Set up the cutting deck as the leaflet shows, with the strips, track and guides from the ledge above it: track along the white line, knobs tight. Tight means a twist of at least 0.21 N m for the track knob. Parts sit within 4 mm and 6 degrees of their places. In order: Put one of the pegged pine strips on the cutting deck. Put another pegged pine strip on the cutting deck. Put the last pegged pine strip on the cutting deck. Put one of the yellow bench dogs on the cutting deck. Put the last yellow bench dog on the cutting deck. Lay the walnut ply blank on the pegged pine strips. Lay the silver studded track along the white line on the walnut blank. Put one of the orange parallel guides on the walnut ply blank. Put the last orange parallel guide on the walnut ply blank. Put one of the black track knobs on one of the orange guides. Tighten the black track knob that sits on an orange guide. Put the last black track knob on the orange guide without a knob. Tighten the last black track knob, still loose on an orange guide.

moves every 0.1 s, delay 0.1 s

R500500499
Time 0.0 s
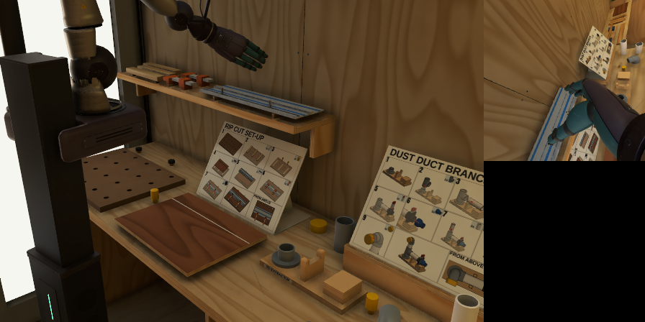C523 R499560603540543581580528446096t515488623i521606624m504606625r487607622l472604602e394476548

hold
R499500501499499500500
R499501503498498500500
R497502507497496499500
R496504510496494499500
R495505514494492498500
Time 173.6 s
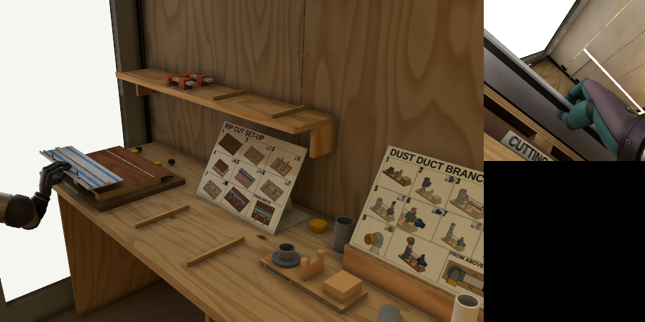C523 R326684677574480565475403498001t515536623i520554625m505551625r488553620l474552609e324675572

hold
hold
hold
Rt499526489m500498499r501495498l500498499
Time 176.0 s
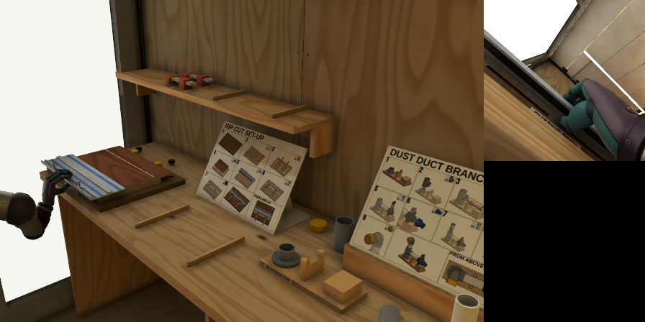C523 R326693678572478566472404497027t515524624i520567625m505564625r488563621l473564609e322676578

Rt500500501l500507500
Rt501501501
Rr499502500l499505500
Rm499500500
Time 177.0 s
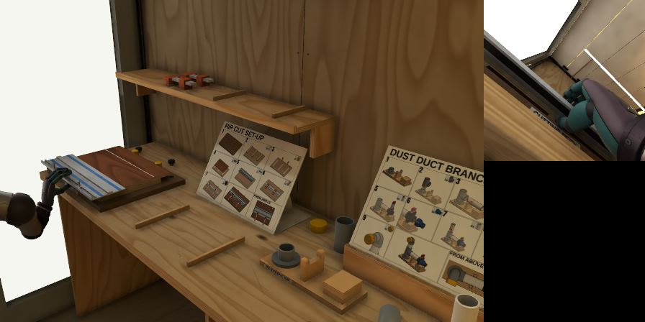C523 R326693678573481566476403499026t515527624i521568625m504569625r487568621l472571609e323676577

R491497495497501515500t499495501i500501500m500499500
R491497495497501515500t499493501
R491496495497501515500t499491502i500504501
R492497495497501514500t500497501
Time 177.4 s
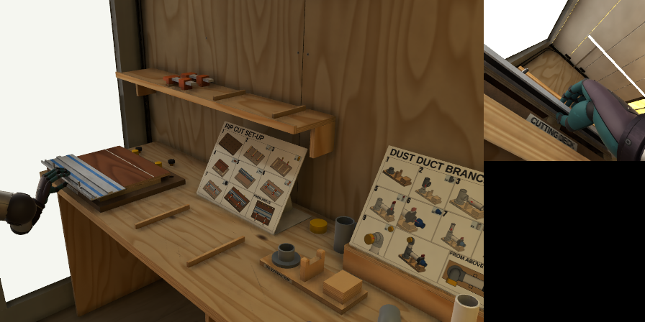C523 R323693677575497566494400502024t515527624i521566625m504567625r487568621l472570609e324675574

R493498497498500510500
R496499498
hold
R499499499500500501500t500507499i500495500m500496500r500496500l500495500
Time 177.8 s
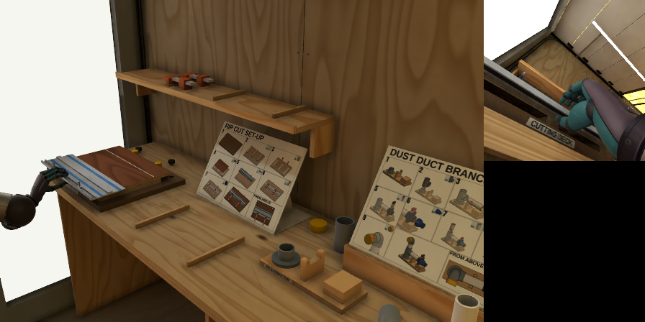C523 R321693676575507565505400505027t515526625i521568625m504567625r487568621l472570609e324675573

hold
Rt500506500i500495500m500496501r500496500l500495500
R500499499t500504500i500495500m500496500r500496500l500495500
Rt500504500i500495500m500495500r500496500l500495500
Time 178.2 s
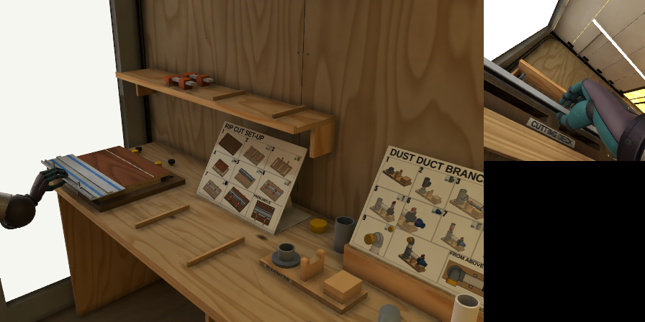C523 R321693676575507565506400505017t515532624i521563625m504564625r487564621l472565609e324675573

Rt500499500i500494500m500494500r500496500l500495500
Rt500499500i500494500m500495500r500496500l500495500
Ri500494500m500495500r500496500l500495500
Ri500494500m500495500r500496500l500495500
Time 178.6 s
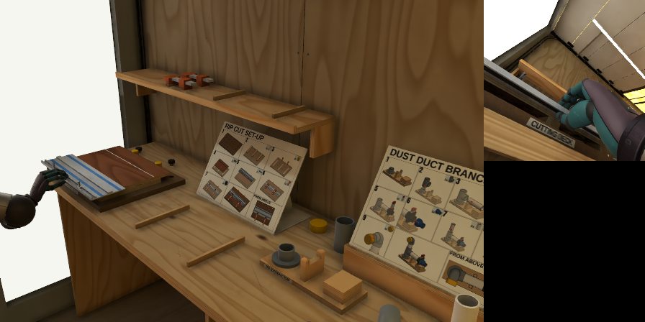C523 R321693676575507565506400505010t515532625i521556626m504557625r487559621l472559609e324675573

Ri500498500m500495500r500496500l500495500
Rt500507498i500496498m501499499r500492500l500495500
Rt501515496i499492496m501498498
Rt502522492i499490495m501497497r501498499
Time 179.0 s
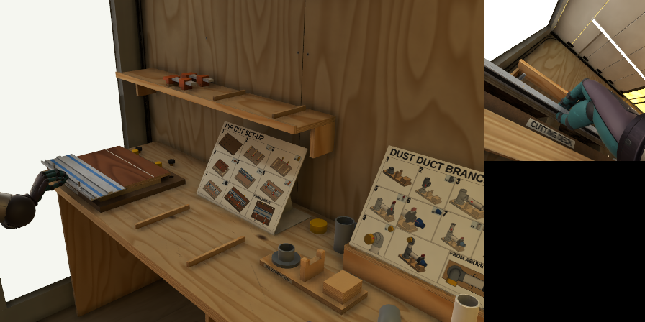C523 R321693676575507565505400505007t515531625i521552626m504554626r487553622l472552609e324675573

Rt502523492i499491495r501496498
Rt503525491i499489495m500495498l500498500
Rt502523492r501496498
Rr501494498
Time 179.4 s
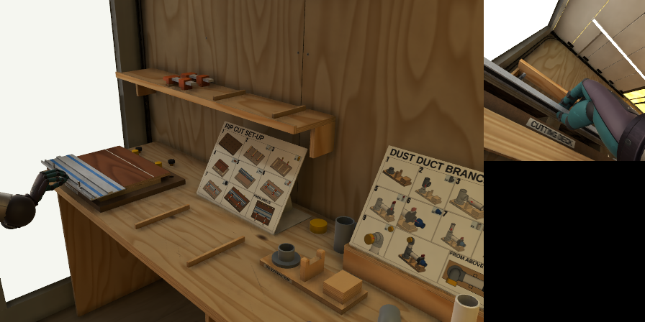C523 R321693676575507565505400505005t515533624i520553626m504554625r487555623l472551609e324675573

hold
Rl501498499
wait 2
R499496498m500495498r501493497
R500494499
R502492501
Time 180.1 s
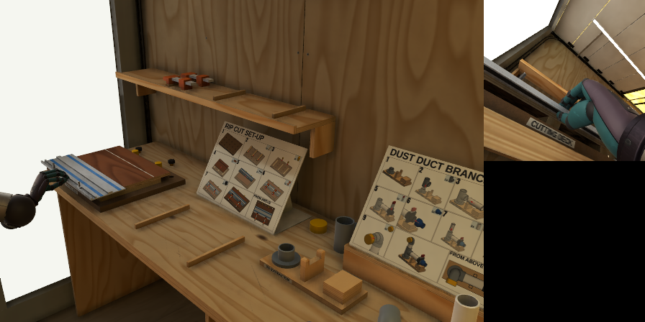C523 R321693676575507565505400505005t515533624i520553626m504553625r487554623l472550610e324675573

R505492503
R509493506
R511495508
R511497509
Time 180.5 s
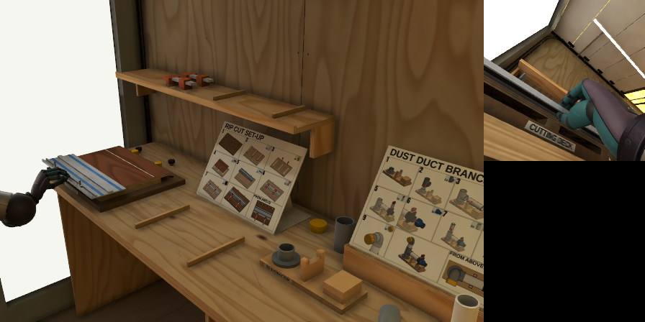C523 R323691678575508565506400505005t515533624i520552626m504553625r486553622l472550609e325673573

R510500508
R506503505
R504506502t502517495i500492497m500498499r501495498l500499500
R501505500t501506499i500497499m500499500r501498499l500499500
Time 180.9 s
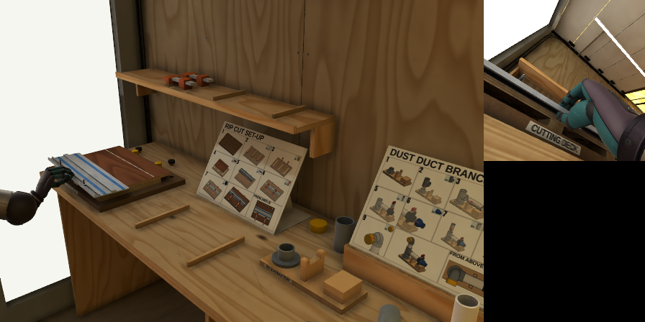C523 R326692680576508565505400505005t515533625i520552626m504553625r486553622l473550609e324673574

Rt500499500i500501500m500501500r500501500l500501500
Rt500497500i500503500m500503500r500503500l500503500
Rt500495500i499505500m500505500r500504500l500504500
Rt500490499i500515499m500510499r500513499l500524500
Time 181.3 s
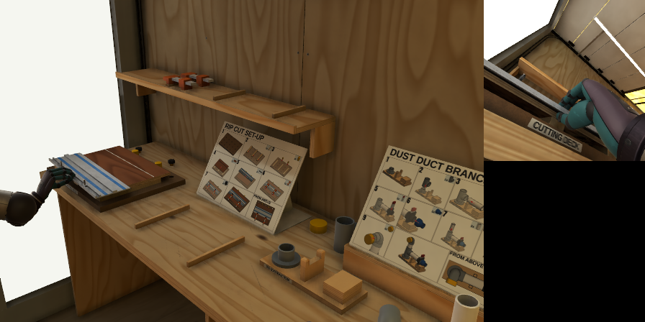C523 R326692680576507565505400505009t515531625i520554626m504555626r486555623l473551609e324674575

Rt500495500i500515499m500512500r501512499l501522499
Rt500499500i501509500m500509500l501515499
Ri501502500r501503500l500502499
Rl499498500
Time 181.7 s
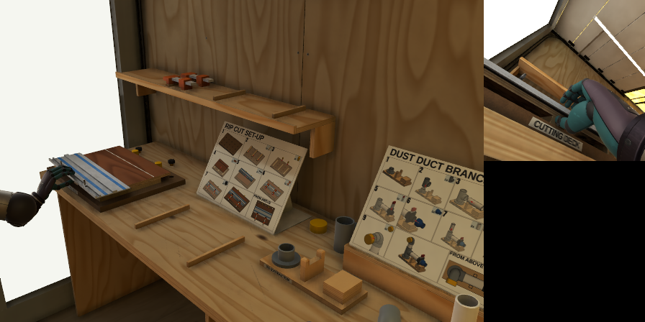C523 R326693680575507565506400505029t514524625i520569625m504567625r487568622l473572609e324674575

hold
Ri500499500
Rl500499500
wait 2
R493499493
R486499487t500495500i500506500m500506500r500505500l500506500e501503492
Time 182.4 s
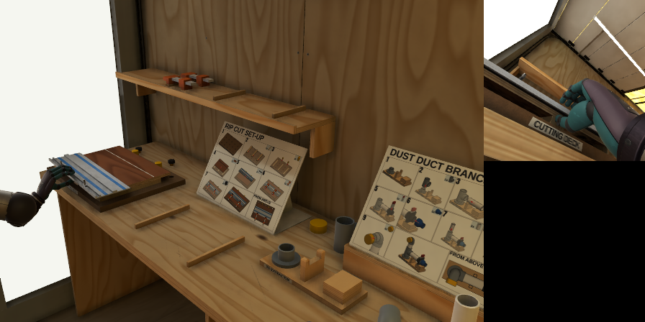C523 R326693680575507565506400505027t515526625i521567625m504568625r488568622l472570609e324674575

R482498483496497500500t500483500i500518500m500515500r500515500l500518500
R483496483492494500500t501472500i500529500m500522501r500525500l498526497
R488494486487490500500t501470499i500531499m500528501r500531500l499526494
R492492489484487500500m500523500r500523500l500517493
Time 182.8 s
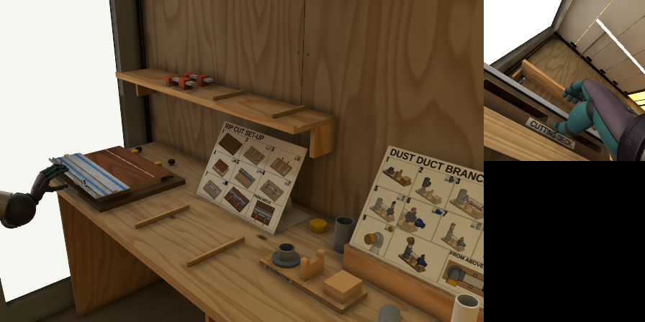C523 R320692675572512568505401512079t515500625i521596626m504591627r488594623l471596606e326671570

R495492491481485500500t500488498m500516499
R497491492480484500500i500502500r500504499
R497491493480484500500r500502499l501500500
R497491493480484500500i500501500
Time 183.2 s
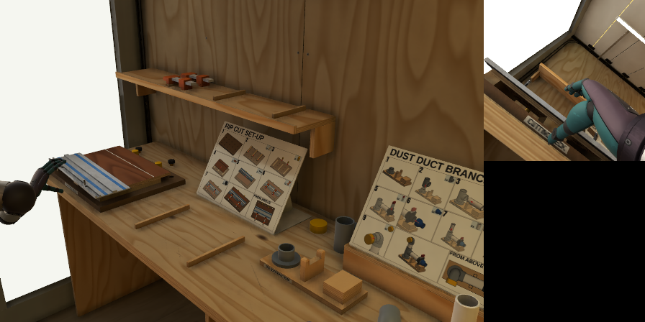C523 R319690674562525575502405530096t515488623i521605625m504606626r488606622l472604602e330660564

R496491494480484500500
R496491494479484500500e501438479
R496492494479484500500l500501500
R496491495479484500500
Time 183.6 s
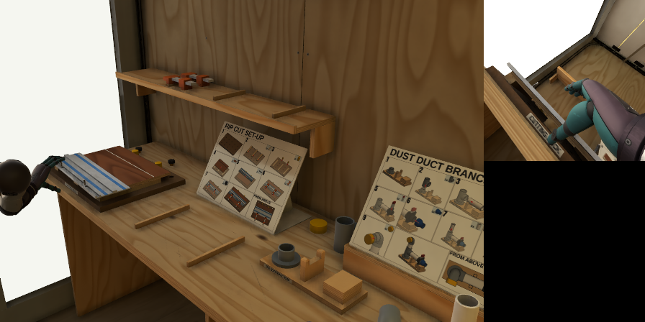C523 R318689672549542577496413550096t515488623i521606624m504606626r487607621l472603603e332641557

R497491495480484500500
R497491496480485501500
R497492496480485501500
R497492496480484500500l499501499
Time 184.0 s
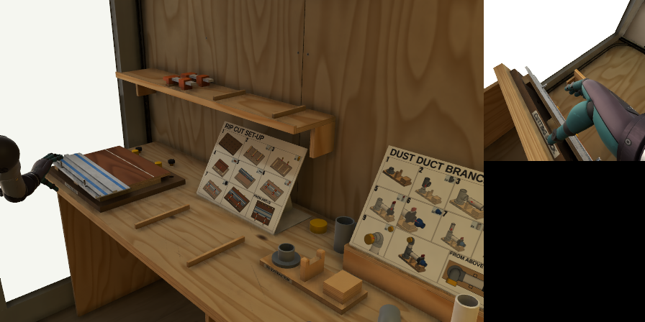C523 R316687671536559573486426566096t515488623i521606624m504606626r487607621l473603603e330621552

R498493497480484500500
R499493497479484500500
R498495498479484500500e496494480
R498496499479484500500
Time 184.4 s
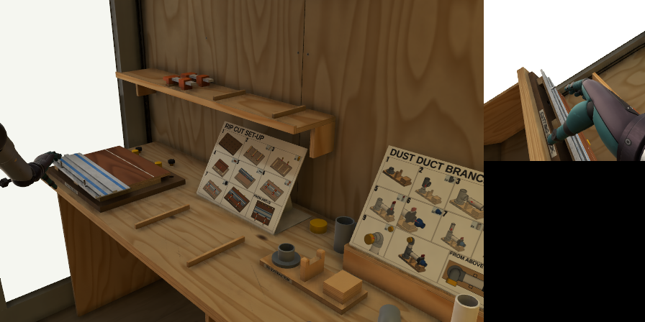C523 R315685670523574563474442577096t515488623i521606624m504606626r487607621l472601604e325607549

R501497499481486500500e519574460
R506497499482489499500
R509497499483489499500
R507498500482487500500
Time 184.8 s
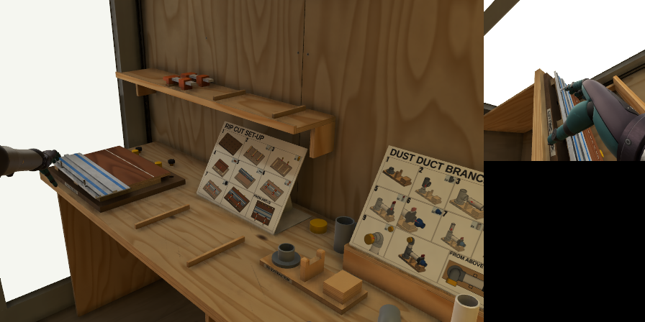C523 R315685669515586549462459583096t515488623i521606624m504606626r487607621l472601604e328621539

R505500502481485501500
R505502505480484501500
R506504507480484500500
R507505508480484500500
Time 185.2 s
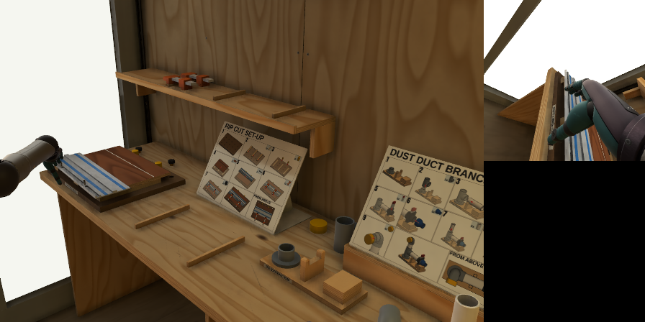C523 R318686670507595530447478582096t515488623i521606624m504606626r487607621l472601604e332635545

R508506509480484500500
R509506510480484500500e499500553
R508505509482487500500e497500548
R505503506488491500500e497500533
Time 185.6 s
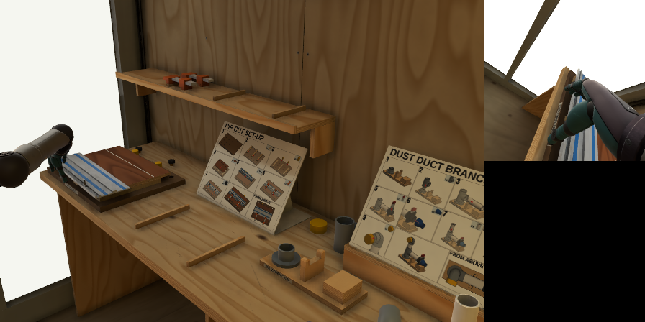C523 R320688672504599512435493576096t515488623i521606624m504606626r487607621l472601604e332634557

Re498499519
hold
hold
hold
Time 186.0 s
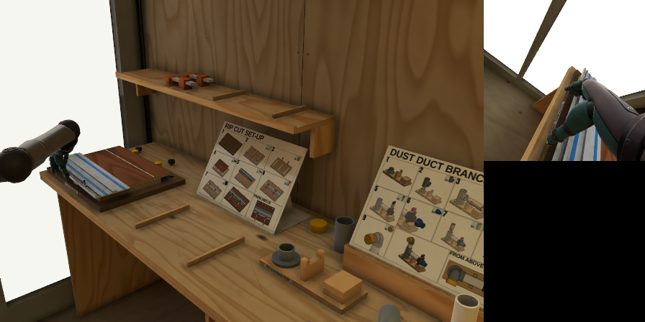C523 R321689673503600504431499572096t515488623i521606624m504606626r487607621l472601604e332634565

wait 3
Rr500499501
Ri501500500m501500500r500482501l499500500
Ri502500500m502500500r501449489l502469504
Ri503500500m502500500r502437459l506442487
Ri502500500m502500500r502456449l507443460
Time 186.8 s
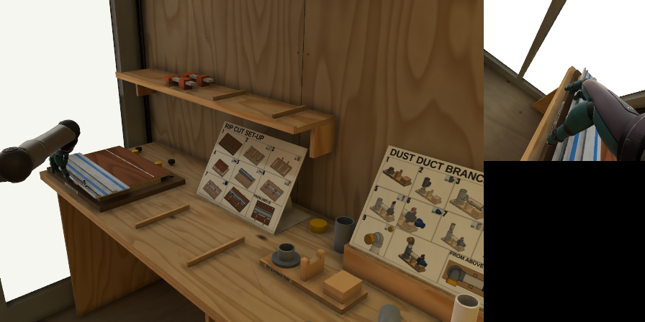C523 R321689673503600504431499572096t515488623i522606624m505606626r488570618l473582610e332634565

Rr502483460l507472452
Rr501498484l501495470
Rl500501492
R500500499r500500498l500500498
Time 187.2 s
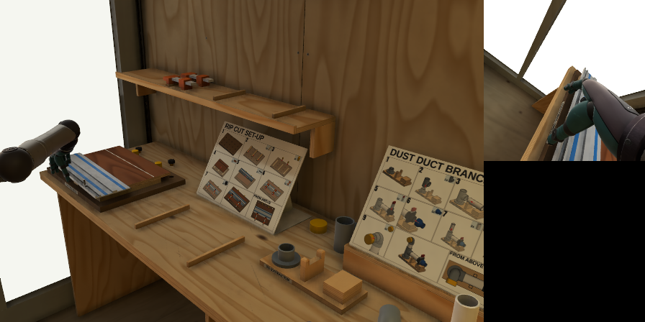C523 R321689673503600504431499572096t515488623i524606624m506606626r490540570l479539563e332634565

R504503501r500500498l500500498
R508506505r500500498l500500498
R511506507r500500498l500500498
R511504509500499500500l500500499
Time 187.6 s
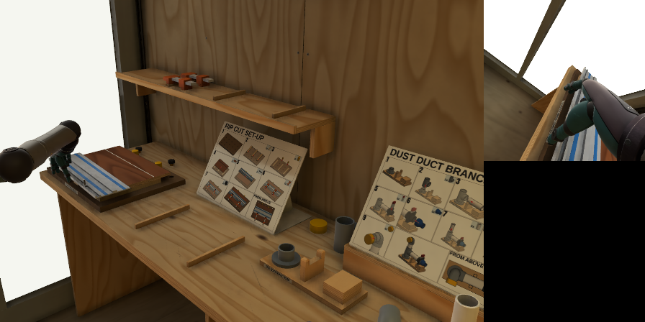C523 R322690673503600505431499572096t515488623i524606624m506606626r490539568l479539560e332635566

R513501511
R515500513r500501499
R518500516500499500500
R521500518t497500500
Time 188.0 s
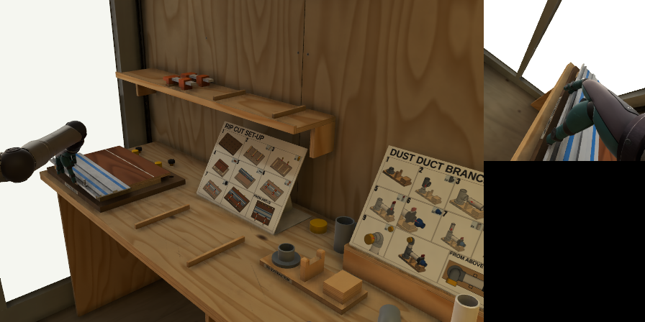C523 R326691677503600504430499572096t518488623i524606624m507606626r490540567l479539560e331636570

R522500520500499500500
R522500520t496500500
R522499520500499500500m498500499
R521499519t496501500e489509531
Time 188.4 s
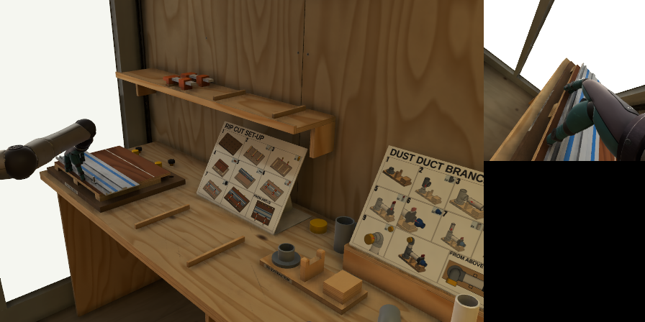C523 R333691683503600504430499571096t517487623i524606624m507606626r490540566l479539560e329637578

R516499514e491508525
Rm499500500e494504514
R503499503
R501499500501499499500
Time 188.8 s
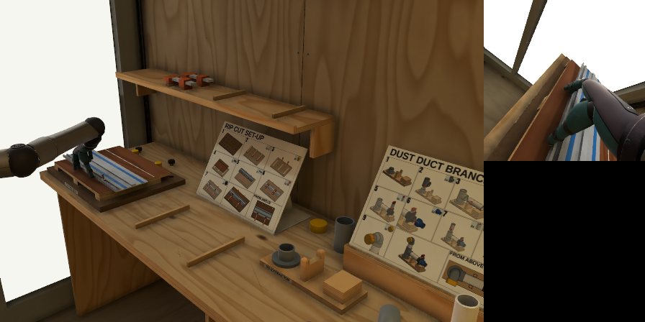C523 R338691688502600504429499571096t514488623i524606624m506606625r490540566l479539560e327639586

hold
hold
R500499499500500500500m500500501
R500499500
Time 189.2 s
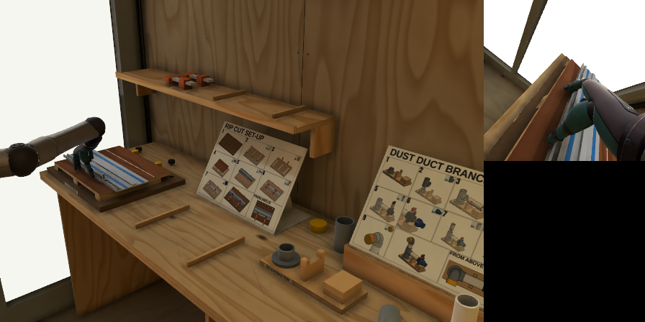C523 R339691688503600505429499570096t515488623i524606624m506607625r490540566l479539560e326639587

R503499503
R507500507
R511500510m499499500
R513500511t497499500
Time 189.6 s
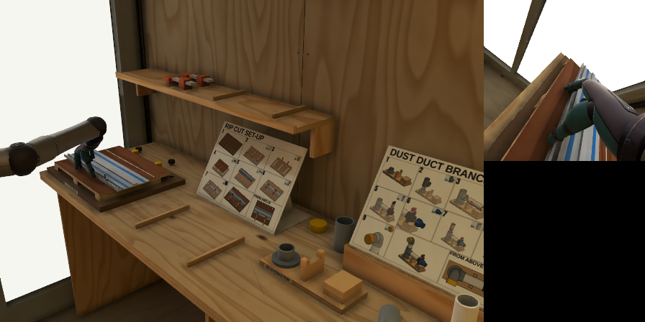C523 R340691689503600505429499570096t515488623i524606624m507607626r490540566l479539560e326639588

R513500511
R513500510500501500500
R509499507t499500500
R506499504
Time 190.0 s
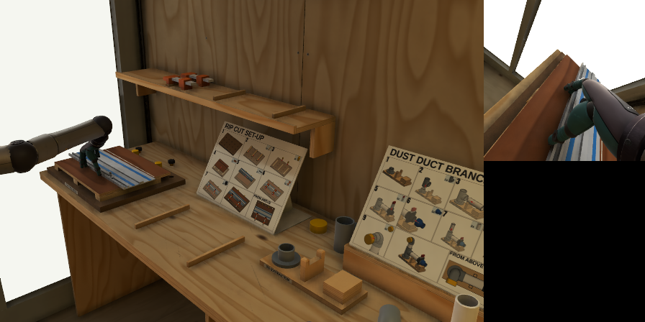C523 R345691693502600505429498571096t514487623i524606624m506606626r490540566l479539560e322640597

R502499501
hold
hold
R500499500500501499500
R501499500500502499500
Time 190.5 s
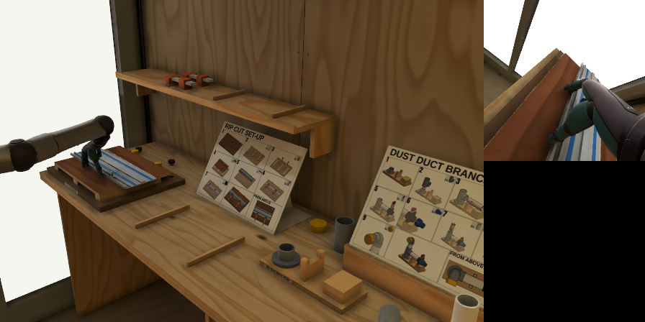C523 R345691694502600504429499571096t514488623i524606624m507606625r490540566l479539560e321640599

hold
Rt500501500
hold
Rt501500500m498499499
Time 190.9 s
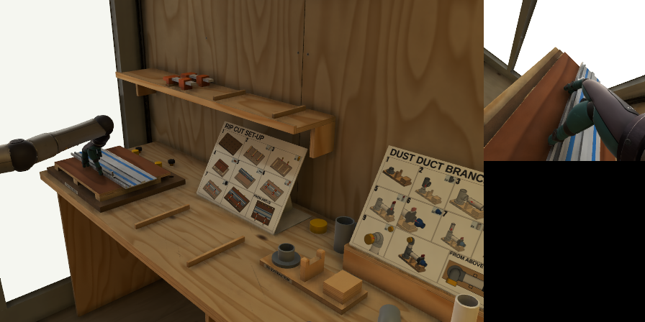C523 R345691694503600504430499572096t514488623i524606624m507606625r490540566l479539560e321639598

hold
hold
hold
Rm498500501
hold
hold
hold
Rm498499500
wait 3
Rm497499501
hold
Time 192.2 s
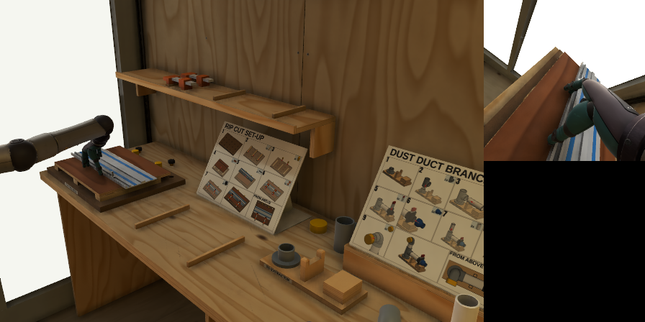C523 R345691694503600504430499572096t515488623i524606624m506607625r490540566l479539560e321639598

hold
hold
Rm499498500
hold
hold
hold
Rm499499500
hold
hold
hold
Rm499499500
hold
hold
hold
hold
hold
hold
hold
Rm500499500
hold
hold
hold
Rm499499500
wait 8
Rm498499500
hold
R499498498
R495493495
R492485492m499500501
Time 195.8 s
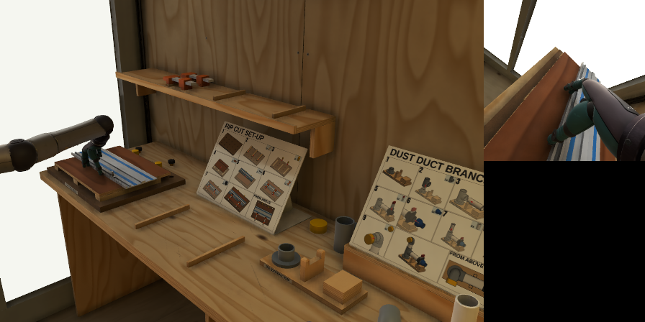C523 R345691694503600504430499572096t515488623i524606624m505606625r490540566l479539560e321639597

R491473491
R492463492501501501500t500512501i500490501m501492500
R495453492500505502500t500517501i500484501m501488499e504479486
R498448491500511503500t500515501i500486501e506477483
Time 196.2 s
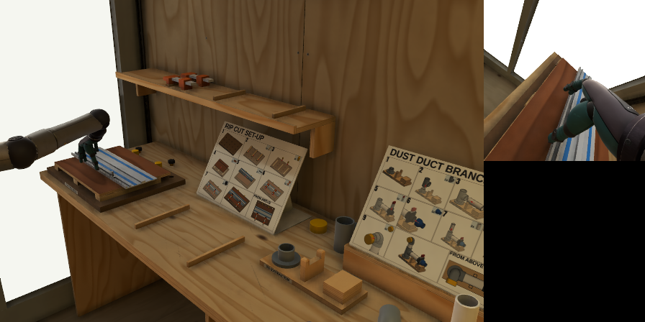C523 R343683692503600504431499572091t515494624i524600625m505601626r490540566l479539560e323635593

R502444489500517504500t500513500i500488500m501488500e507474477
R504445488500521504500t500513500i500488500m501487500e507472475
R505446488500523505500t500506500i500489500m500488500
R505448489500525505500t500505500i500495500m500490500
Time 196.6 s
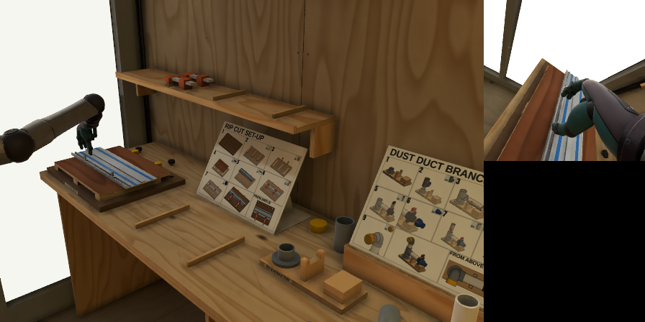C523 R344664688500600504448496585054t515513624i524581625m507584625r490540566l479539560e326625584

R504453490500525506500t500503500i500497500m500495500
R504457490500525505500m500496500
R504461491500525505500i500497500m500499500
R504464491500525505500t500508499i500494499m500496499r500500498l500501498
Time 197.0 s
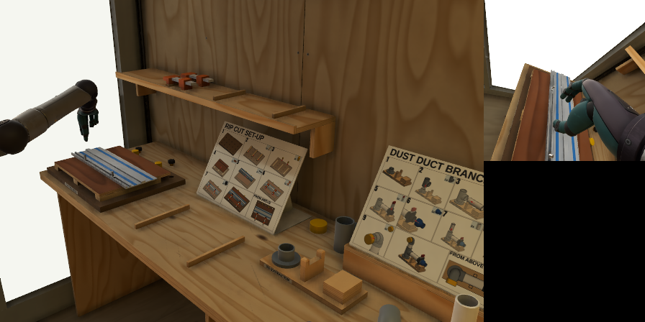C523 R345650685495600505473494596047t515516624i524577625m506578625r490540566l479539560e326615576

R503467492501525506500t500503500i500498500m500498500r499500500l501500500e496475481
R503469493501525506500t500499500i500502500m500500501l500500501e495477482
R503471493500525505500m500502501r500500501e493476484
R502472493500525505500i500502500
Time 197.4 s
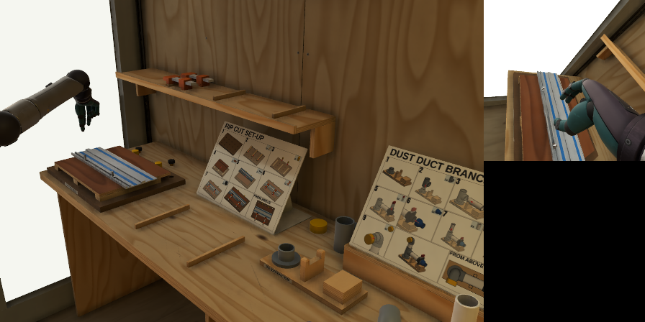C523 R346641684491599507497493600043t515518624i524576625m506577625r490540566l479539560e324609572

R502473493500525505500
R502474493500525505500
R502474494500525505500
R502475494500525505500
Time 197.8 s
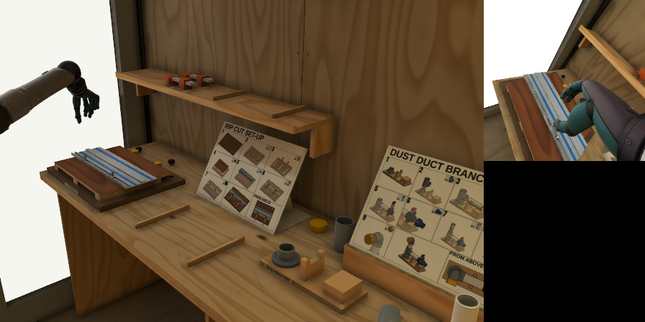C523 R347633682488599509525494597046t515516624i524577625m506578626r490540566l478539560e321600567

R502475494500525505500
R502476494500525506500e482475497
R502476494500525506500e482476499
R502476494500526505500e481477501
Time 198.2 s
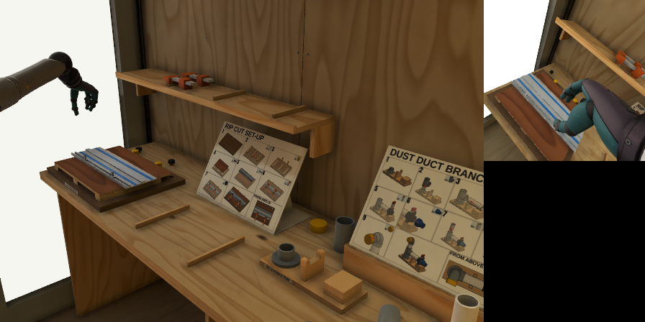C523 R348625680485598513550496586046t515516624i524577625m506578626r490540566l478539560e315591565

R502476494500526505500
R501477494500524504500
R501483495500517503500
hold
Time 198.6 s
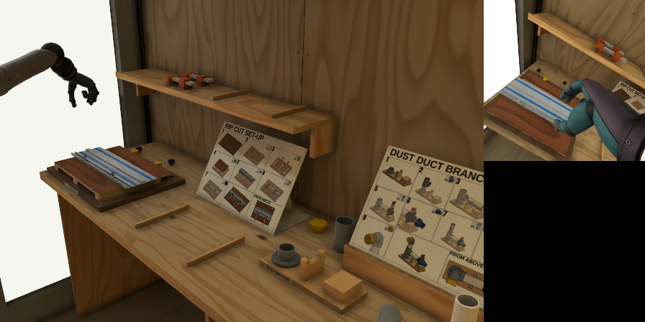C523 R348618679484597518572499569046t515516624i524577625m506578626r490540566l478539560e309583566

hold
hold
R499499499
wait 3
R499500499
hold
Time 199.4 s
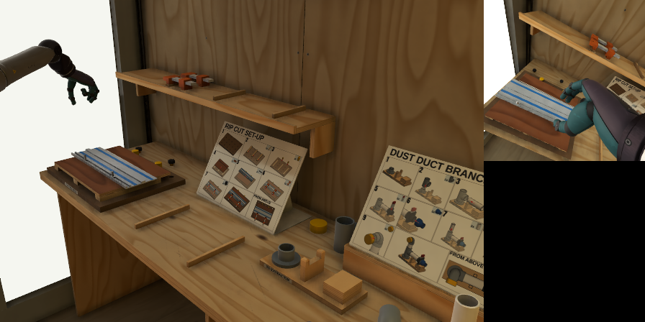C523 R348617679484597518575500566046t515516624i524577625m506578626r490540566l478539560e307581566

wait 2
R499499499
R499494499e501496501
R499486499e501488501
R499476499e501479501
R499468499e500473502
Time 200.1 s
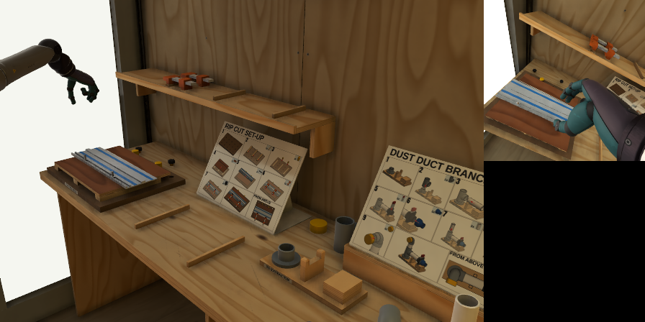C523 R348614679484597518575500566046t515516624i524577625m506578626r490540566l478539560e307578566

R499465499e500471502
R499466499e500471502
R500469499e500471501
R500472499e501471501
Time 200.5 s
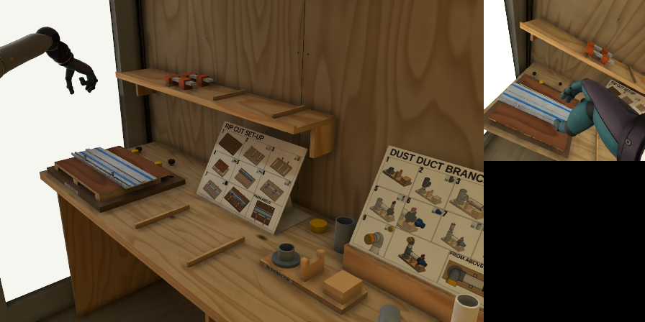C523 R348605679484597518575500566046t515516624i524577625m506578626r490540566l478539560e307571566

R500478499e502474499
Re502483499
hold
R499498498
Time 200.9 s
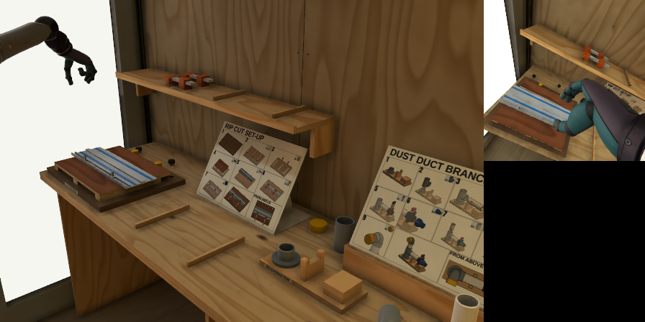C523 R348598679484597518575500566046t515516624i524577625m506578626r490540566l478539560e307562566

hold
hold
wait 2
B501500500
B506498500
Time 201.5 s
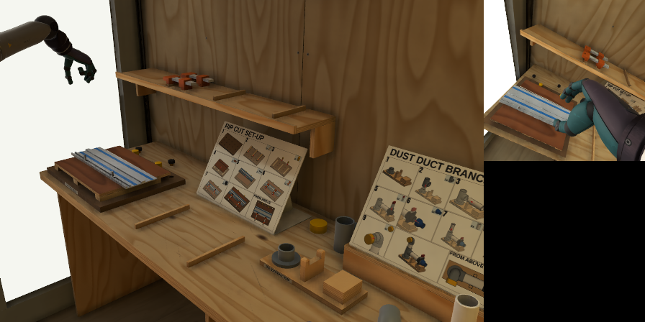C523 R348598679484597518575500566046t515516624i524577625m506578626r490540566l478539560e307562566

B515496500
B526494500
B536492500
B545489500
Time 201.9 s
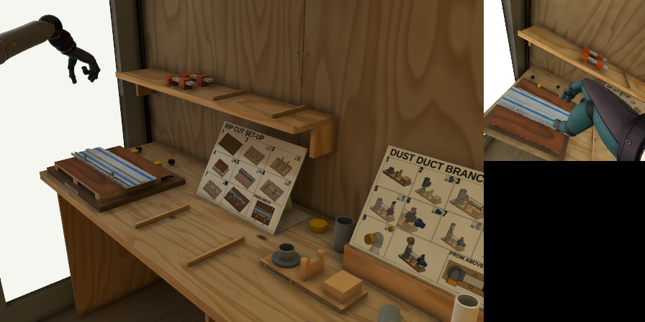C523 R353597681484597518575500566046t515516624i524577625m506578626r490540566l478539560e312562569

B552487500
B557486500
B562485500
B565485500
